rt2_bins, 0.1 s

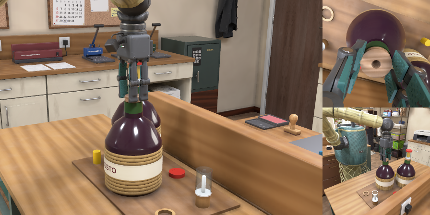R 724 -98 267, 1 1 -100, -1 100 1, 40. Camera 246 -979 516, 52 81 -28, 85 -53 2

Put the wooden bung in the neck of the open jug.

0 128 128 128 128 128 128 185
